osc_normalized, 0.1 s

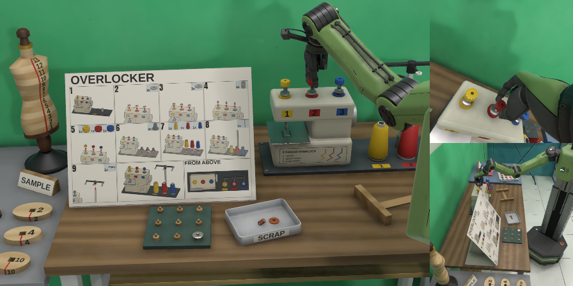R 601 -536 242, 0 0 -100, 44 -90 0, 5, tips 4 33 124, 24 60 125, 7 45 70, -10 42 62. Base. Camera -72 757 856, 54 -69 -48, -80 -60 -3

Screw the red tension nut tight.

[0.000, 0.000, 0.000, 0.000, 0.000, 0.000, 1.00, 0.007, 0.000, 0.000, 0.000, 0.000, 0.000, 0.000, 0.000, 0.000, 0.000, 0.000, 0.000, 0.000, 0.000, 0.000]
